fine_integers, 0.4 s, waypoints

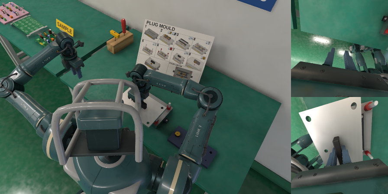R 377 46 128, 0 -1 -100, 96 -30 0, 16. L 383 396 184, 3 0 -100, -29 -96 -1, 30. Base. Camera -173 -188 944, 58 21 -79, 37 -93 2
37728,4614,12754,25207,18590,-127,1591,38283,39574,18393,-31058,4607,-436,2975,0,0,0

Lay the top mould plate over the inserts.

41847,3140,12677,25205,18587,-110,0,38234,39566,18416,-31056,4608,-444,2975,2,-4,5
